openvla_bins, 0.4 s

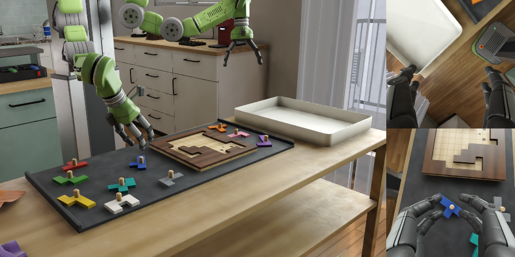R -156 33 1140, 34 72 60, 72 21 -66, 32, tips 18 -24 146, 18 24 147, -18 24 147, -18 -23 146. L 211 -282 1653, 6 98 21, -100 4 8, 126, tips 18 74 147, 18 -74 147, -18 -74 147, -18 74 147. Base. Camera 484, -2 -95 -32

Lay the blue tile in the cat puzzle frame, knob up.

133 136 134 126 124 126 65 128 128 128 128 128 128 128 128 128 128 128 128 128 128 128 128 128 128 255 128 128 128 128 128 128 128 128 128 128 128 128 128 128 128
